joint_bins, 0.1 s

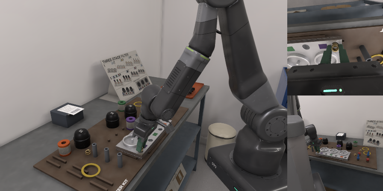R joints 16 36 116 -23 18 52, 427 -194 55, 16 -17 -97, 73 69 0, 19. Torso joints 493. Base. Camera 615 435 543, -28 -88 -38, -95 30 0

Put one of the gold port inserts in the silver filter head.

128 129 129 126 127 130 23 128 128 128 128
